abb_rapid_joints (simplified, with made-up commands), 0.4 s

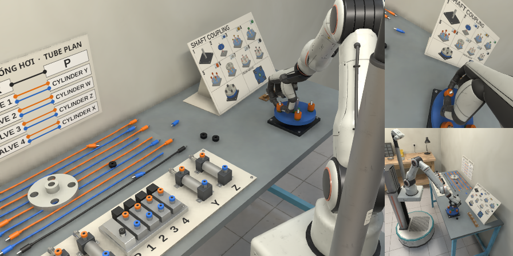R joints 34 26 104 41 28 -78, 633 -283 58, 0 0 -100, 100 -6 0, 11, tips 25 43 154, 25 86 157, 9 64 89, -15 61 79, -31 60 72. Torso joints 516. Base. Camera -376 626 880, 73 -39 -56, -50 -87 -4
MoveAbsJ [34.0,26.1,104.3,41.0,28.0,-77.7], v10, fine, tool0;
g_MoveTo 10.6;
Set_thumb [24.6,43.0,154.1];
Set_index [25.2,85.8,156.8];
Set_middle [9.2,64.1,88.8];
Set_ring [-14.7,61.1,79.2];
Set_little [-31.2,60.0,71.8];
Set_torso [515.5];
Set_base [0.0,0.0,0.0];

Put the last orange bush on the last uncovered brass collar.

MoveAbsJ [33.8,24.0,104.1,36.7,29.7,-73.9], v60, fine, tool0;
g_MoveTo 27.3;
Set_thumb [22.4,30.7,156.7];
Set_index [23.1,101.2,156.4];
Set_middle [9.2,63.1,96.8];
Set_ring [-14.7,58.1,88.2];
Set_little [-30.2,57.0,78.8];
Set_base [-0.1,-0.1,0.0];
